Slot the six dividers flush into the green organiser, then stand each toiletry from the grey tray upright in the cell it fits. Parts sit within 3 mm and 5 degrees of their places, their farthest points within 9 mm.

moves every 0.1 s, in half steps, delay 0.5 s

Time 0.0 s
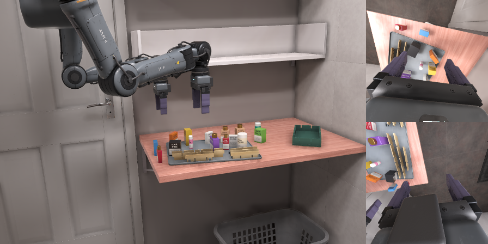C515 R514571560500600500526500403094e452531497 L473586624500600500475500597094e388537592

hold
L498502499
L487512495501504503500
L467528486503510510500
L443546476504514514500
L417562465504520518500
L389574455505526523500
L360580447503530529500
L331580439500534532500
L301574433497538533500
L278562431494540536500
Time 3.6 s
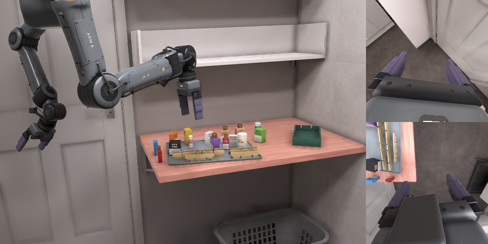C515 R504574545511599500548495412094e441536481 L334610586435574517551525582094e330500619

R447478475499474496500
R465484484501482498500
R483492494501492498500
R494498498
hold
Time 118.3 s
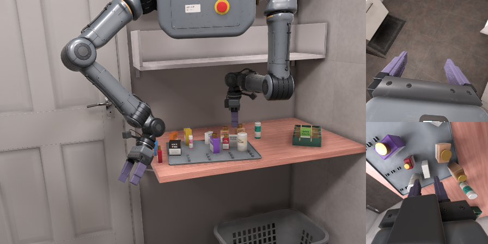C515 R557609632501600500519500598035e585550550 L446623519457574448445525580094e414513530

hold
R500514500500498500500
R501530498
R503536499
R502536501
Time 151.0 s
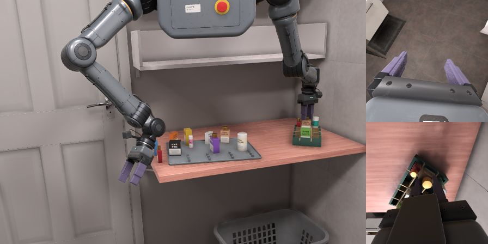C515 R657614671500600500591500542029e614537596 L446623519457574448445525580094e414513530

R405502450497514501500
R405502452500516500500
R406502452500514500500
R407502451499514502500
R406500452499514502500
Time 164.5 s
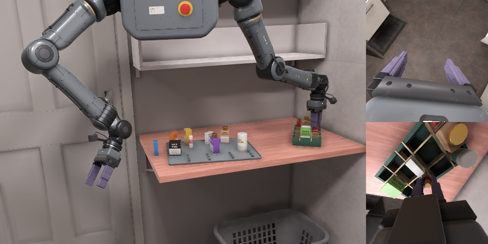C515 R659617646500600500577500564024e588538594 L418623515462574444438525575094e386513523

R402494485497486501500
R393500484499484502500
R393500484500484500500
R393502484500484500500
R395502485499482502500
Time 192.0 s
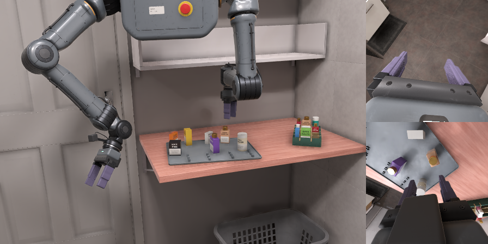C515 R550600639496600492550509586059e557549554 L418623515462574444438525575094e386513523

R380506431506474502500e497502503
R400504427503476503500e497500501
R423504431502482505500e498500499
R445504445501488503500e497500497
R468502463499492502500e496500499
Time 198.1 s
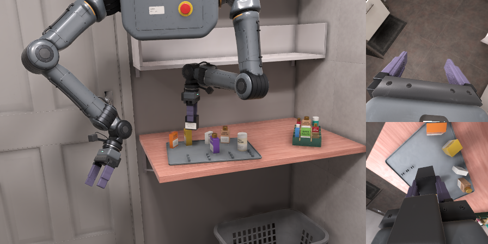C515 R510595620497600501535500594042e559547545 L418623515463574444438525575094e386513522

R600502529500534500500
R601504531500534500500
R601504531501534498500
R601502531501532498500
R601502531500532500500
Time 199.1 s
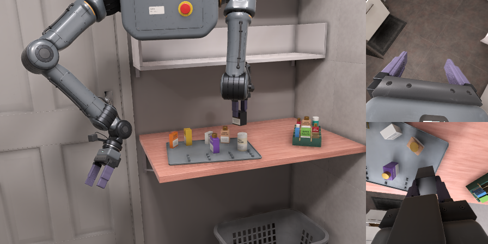C515 R566597635499600500584501555042e544547547 L418623515462574444438525575094e386513523

R601502531500534500500
R601502531498534499500
R602502529498532499500
R602500529501532498500
R600500529501534498500
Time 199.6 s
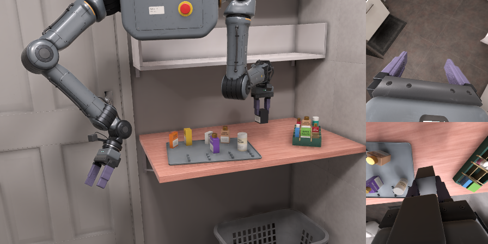C515 R594598644499600500597501526042e548550564 L418623515463574444438525575094e386513523

R600502529501534498500
R602502529501532498500
R598500528500530500500
R590502527500526500500
R567510519501516498500
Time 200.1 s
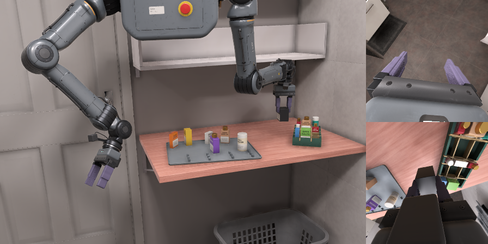C515 R622598652499600500600501494042e563549581 L418623515463574444438525575094e386513523

R543518511501508498500
R518518504
R506512502
R499508502
hold
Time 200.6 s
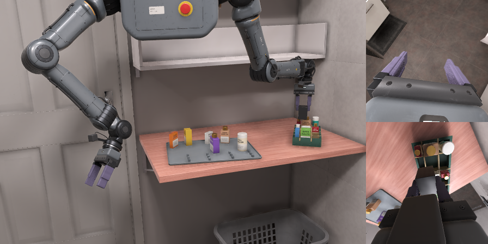C515 R649599659499600500594501466042e582540596 L419623515463574444438525575094e386513522

hold
hold
R500500500
hold
R500506500
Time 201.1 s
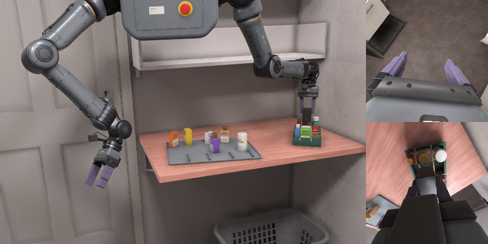C515 R653603660500600500593500464042e586537600 L418623515462574444438525575094e386513523

R500518500
R500532500
R500546500
R501548498
R500538500
R502530501
R502530501
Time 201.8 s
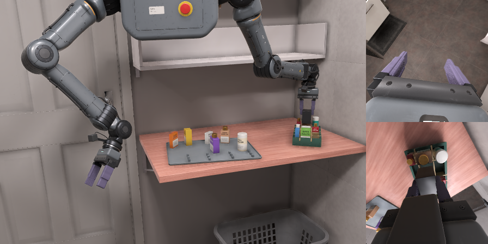C515 R653606660500600500593500465042e586537600 L418623515462574444438525575094e386513523

R500528500
R498522499
R500514500
hold
hold
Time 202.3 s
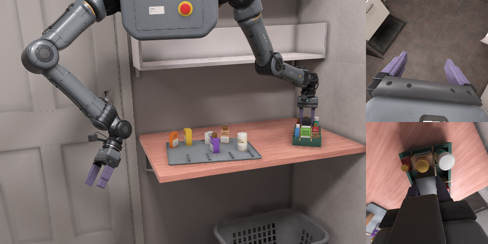C515 R653617660500600500593500465042e589535602 L418623515462574444438525575094e386513523

hold
hold
hold
hold
R498502499
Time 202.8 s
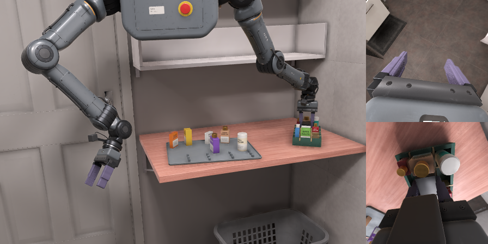C515 R653621660500600500594500465042e590533604 L418623515462574444438525575094e386513523

hold
hold
R498502499500500500510
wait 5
R502488501
R500470500
R491456490500500500483
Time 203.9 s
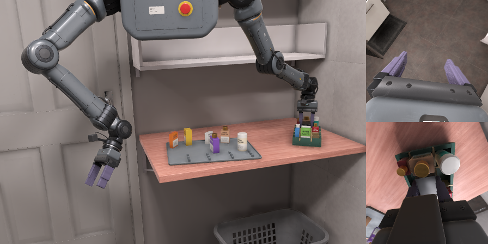C515 R653621660500600500593500464043e590533603 L418623515462574444438525575094e386513523

R474448476500502500500
R449460459499504502500
R424480446499506502500
R406496448500510500500
R395500466498510499500
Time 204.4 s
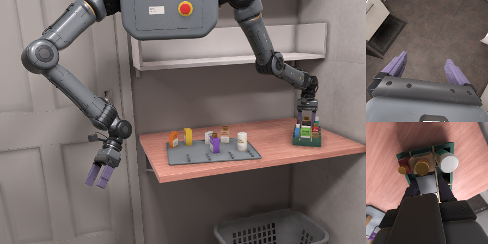C515 R653618660500600500593500464052e589534602 L418623515462574444438525575094e386513523

R393498486497508501500
R391496498499508502500
R388496499499510502500
R388498499500510500500
R390496500500510500500
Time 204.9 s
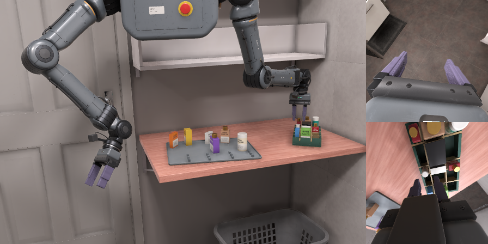C515 R637610649500600501592500460035e571546587 L418623515462574444438525575094e386513523

R392496500499508502500
R391496502499508502500
R389496502500510500500
R392496500500510500500
R392494500499508502500
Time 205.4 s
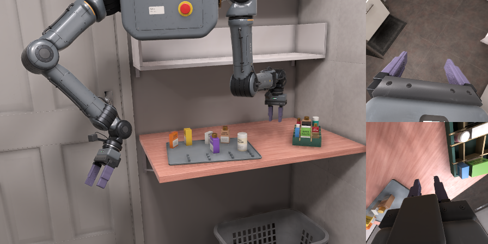C515 R607609648500600500588500452035e557550572 L418623515462574444438525575094e386513523

R391494502501508503500
R392496500502508501500
R392496500500508500500
R391494502499510502500
R393498503499510502500
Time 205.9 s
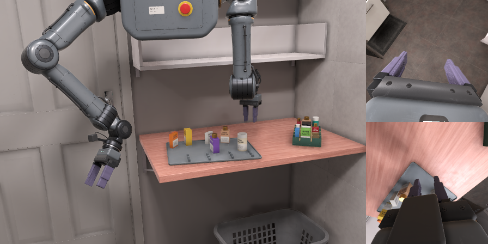C515 R576608648500600500583500444035e554550561 L418623515462574444438525575094e386513523

R396508500500508500500
R420520499500506500500
R451534500
R477536500
R492526499
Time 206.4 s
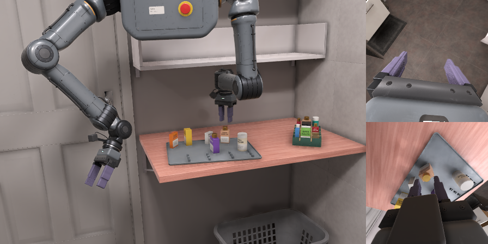C515 R546606648500600500578500438035e558550560 L418623515462574444438525575094e386513523

R500512500
hold
hold
R500500500
hold
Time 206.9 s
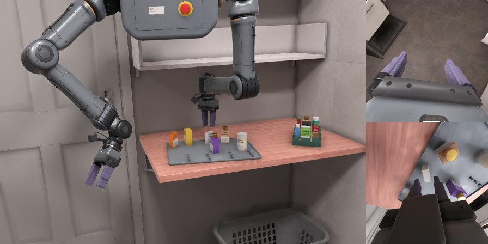C515 R528612648500600500575500434035e555550564 L418623515462574444438525575094e386513523

R500508500500502500500
R502522501
R502532501500502500500
R500534500
R499532502
R502530501
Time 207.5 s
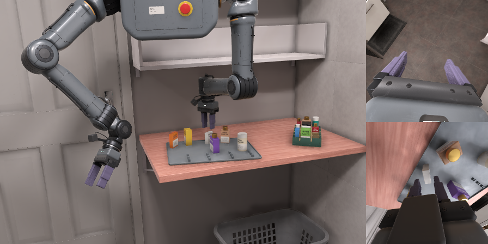C515 R527614648500600500575500434035e554550564 L418623515462574444438525575094e386513523

R500520500
R500508500
hold
hold
R500500500500500500481
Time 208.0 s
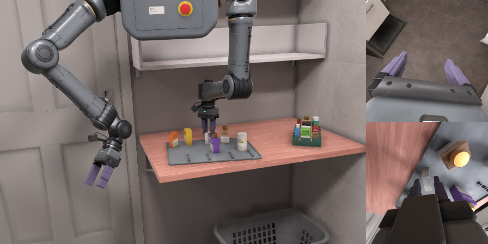C515 R528623648500600500574500433035e549550564 L418623515462574444438525575094e386513523

hold
hold
hold
hold
hold
R500490500
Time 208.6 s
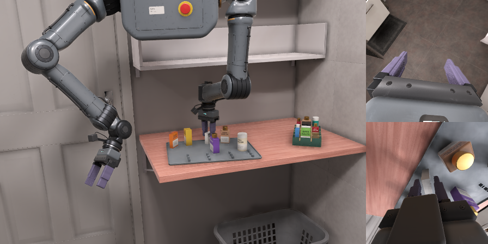C515 R528625648500600500574500433035e548550564 L418623515462574444438525575094e386513523

R500472500
R507458487
R520450467500498500500
R526438456500494500500
R521418463500492500500
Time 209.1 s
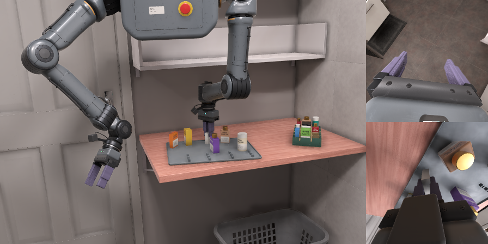C515 R528624648500600500574500433018e548550564 L418623515462574444438525575094e386513523

R524408479500492500500
R538410494498492499500
R563436503498490499500e534494501
R588472508500490500500e507496486
R602498504503492499500
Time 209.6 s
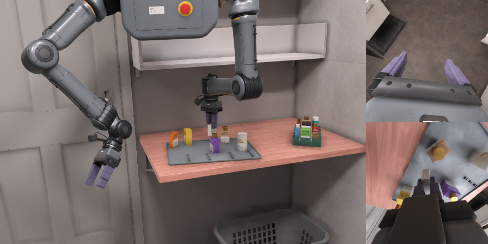C515 R532610641500600500576500435018e557550558 L418623515463574444438526575094e386513522

R606506505503492497500
R610508507503490497500
R610508507506490496500
R608510506504492495500
R608510506501492496500
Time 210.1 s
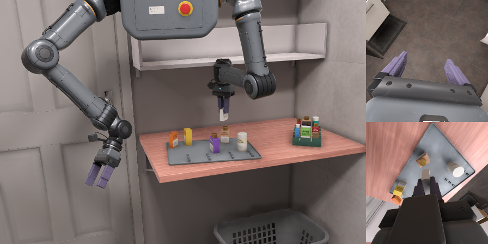C515 R548594640500600501581501442018e568548555 L418623515463574444438525575094e386513523

R610508507499490497500
R609508504496490499500
R606508505496490501500
R606508505495492502500
R606508505497492503500
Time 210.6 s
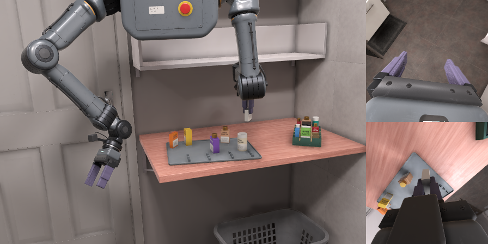C515 R578596642502600504586500449018e560549552 L418623515462574444438525575094e386513523

R606508505497490501500
R604508505498490499500
R602506504501492498500
R585510504501494498500
R558516503500496500500
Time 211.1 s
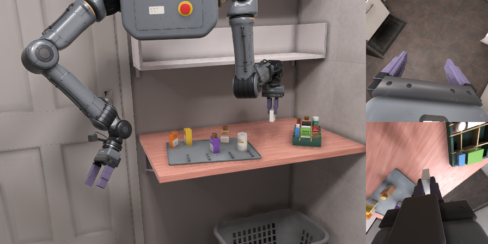C515 R608598643500600501590500457018e559550566 L418623515462574444438525575094e386513523

R534518501
R513516500
R502512501
hold
hold
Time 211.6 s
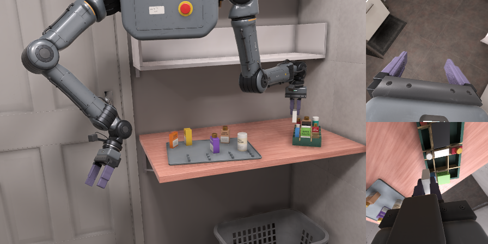C515 R634601644500600500593500464018e568548581 L419623515463574444438525575094e386513523

hold
hold
R500512500
R500528500
R500544500
R500552500
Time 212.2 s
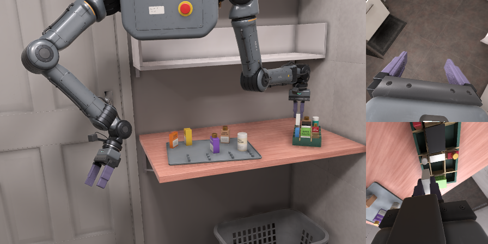C515 R636604644500600500593500464018e570547584 L418623515462574444438525575094e386513523

R499546502
R499536502
R500532500
R501530498
R500524500
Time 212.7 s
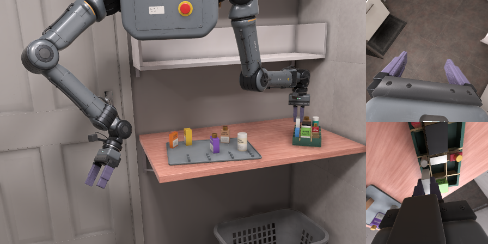C515 R637611644499600500593501464018e570547585 L418623515462574444438525575094e386513523

R500518500
R500510500
R500504500
hold
hold
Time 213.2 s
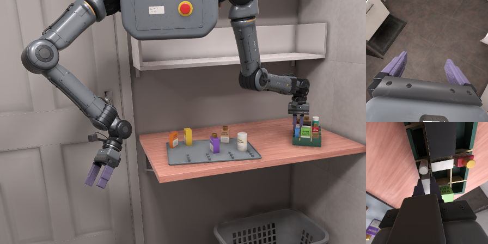C515 R636621644499600500593501464018e569546587 L418623515462574444438525575094e386513523

R500502500500500500510
hold
hold
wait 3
R500490500
R500472500
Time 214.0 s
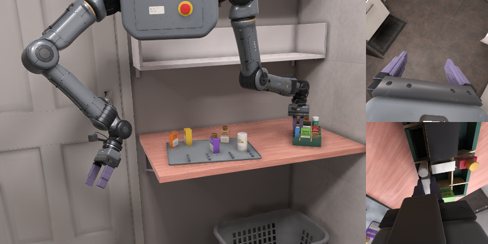C515 R637623645500600500593500464018e570546588 L418623515462574444438525575094e386513523

R494450498500500500531
R483430494
R459436484500498500500
R427462472500496500500
R402486464498496499500
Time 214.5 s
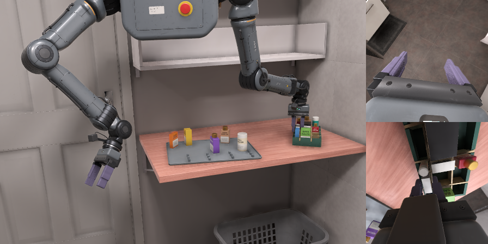C515 R636621644500600500593500464028e570546588 L418623515462574444438525575094e386513523

R397496462497496501500
R399498462499496502500
R401496463500496500500
R399496462500496500500
R399498462499496502500
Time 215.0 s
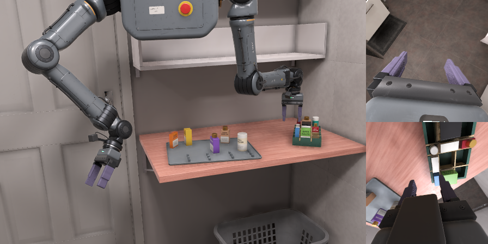C515 R625607640500600501594500466059e563549578 L418623515462574444438525575094e386513523

R401498463499496502500e478484424
R402496464e493480423
R402496464500496500500e500478426
R404496464e511476432
R419502470e516480448
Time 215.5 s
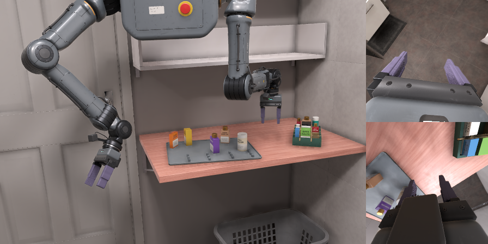C515 R596606630501600500595499470059e549549556 L418623515462574444438525575094e386513523

R445512481499498502500e508488471
R469516491e496494488
R487514495e490498499
R496510499e489500502
Re493500502
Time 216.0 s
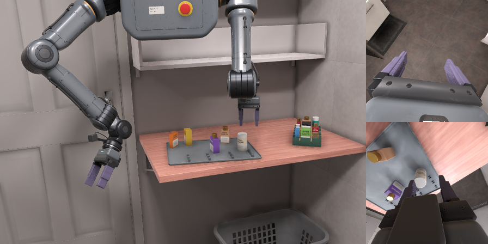C515 R570605620501600500596499473059e549544535 L418623515462574444438525575094e386513523

hold
hold
hold
R500514500
R502528501
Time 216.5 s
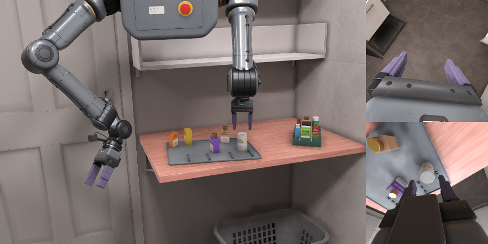C515 R564608618500600500596500473059e549542531 L418623515462574444438525575094e386513523

R500534500
R500534500
R500532500
R500526500
R500514500
hold
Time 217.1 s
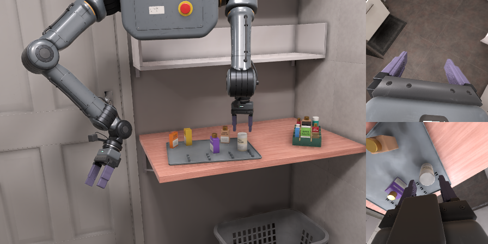C515 R564611618500600500596500473059e546542532 L418623515462574444438525575094e386513523

hold
R502500501502500501481
hold
hold
hold
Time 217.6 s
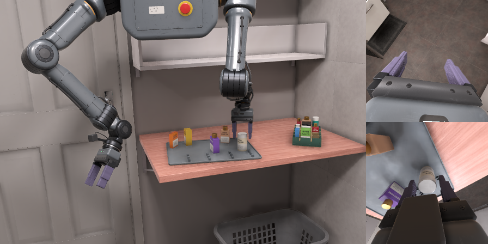C515 R564619618500600499596500473059e542543534 L418623515462574444438525575094e386513523

hold
R498500499
R498496499
R500482500
R504466501
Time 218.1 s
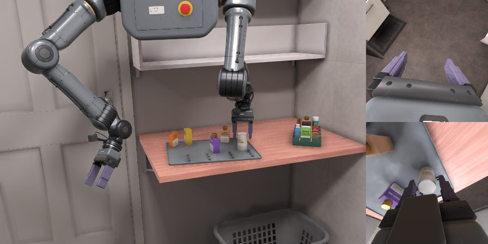C515 R564619618500600500596501473059e541542534 L418623515462574444438525575094e386513523

R521452505
R543446511
R569452520500502500500
R586464526e513522549
R592470528498504499500e518524557
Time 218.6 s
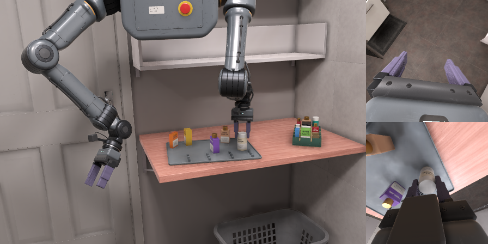C515 R564617618499600500596501473042e542542533 L418623515462574444438525575094e386513523

R593472526e522520559
R595470525500504500500e528518560
R594470527e533514562
R594472529501504498500
R594476527
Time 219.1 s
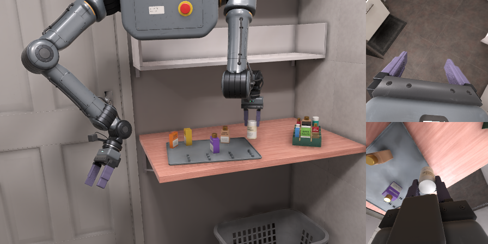C515 R578605622500600501596501472042e545545539 L418623515462574444438525575094e386513523

R597482525500504500500
R598486528
R596492529499502497500
R596498527499504497500
R593500526
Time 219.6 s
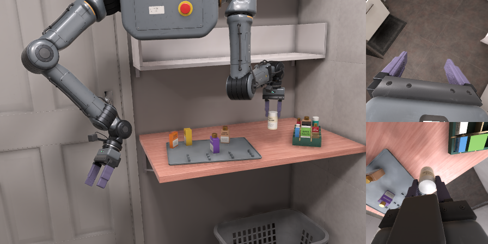C515 R604597629500600500595501469042e553549556 L418623515462574444438525575094e386513523

R584500525500502500500
R562508517
R539518509501502498500
R516518503
R504512501
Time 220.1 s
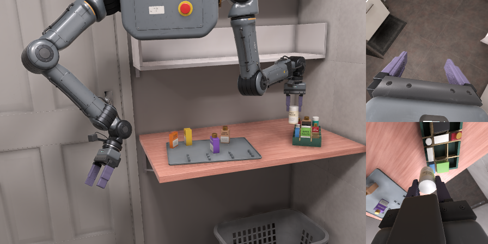C515 R631594637500600500594500466042e567549574 L418623515463574444438525575094e386513523

R502506501
R500502500
hold
hold
R499512502
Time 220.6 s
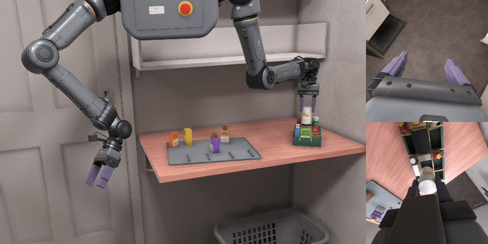C515 R645597641500600500593500464042e576545584 L418623515462574444438525575094e386513523

R501528503
R499544502
R500554500
R498548499
R500536500
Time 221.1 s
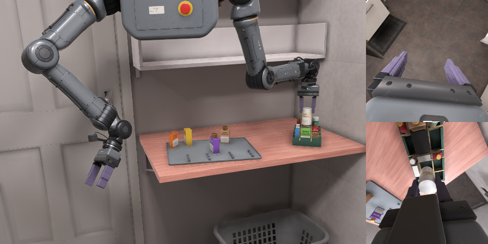C515 R646598641500600500593500464042e576546584 L418623515462574444438525575094e386513523

R502530501
R502528501
R500524500
R498520499
R500510500
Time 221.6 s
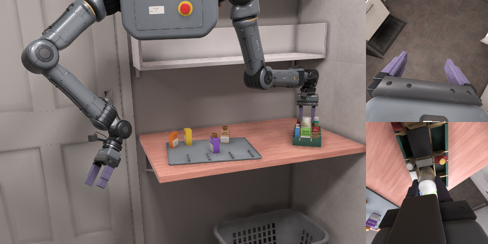C515 R645610641500600500593500465042e574545587 L418623515462574444438525575094e386513523

R500504500
hold
hold
R500502500500500500510
hold
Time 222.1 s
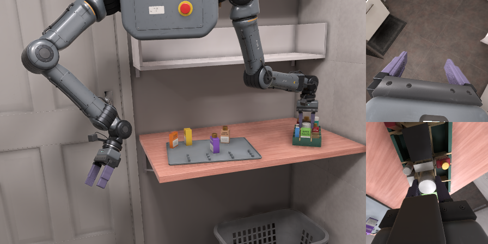C515 R645617641500600500594500465042e574545588 L418623515462574444438525575094e386513523

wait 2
R500496500
R500480500
R498462499500500500483
R487440500
R470430500
R437454499
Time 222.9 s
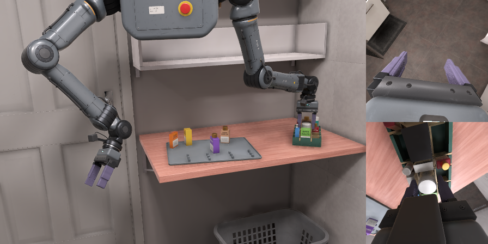C515 R646617641500600500594500465052e575545589 L418623515462574444438525575094e386513523

R407484499499502502500
R391502498499504502500
R392506498
R392506498500502500500
R392506498
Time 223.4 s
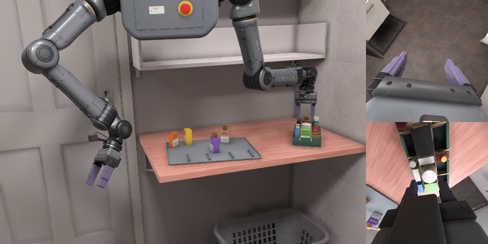C515 R643605641501600500594499465049e573546584 L418623515462574444438525575094e386513523

R394506499499502502500
R394506499
R394504499500502500500
R394506499
R396506500502502501500e503496467
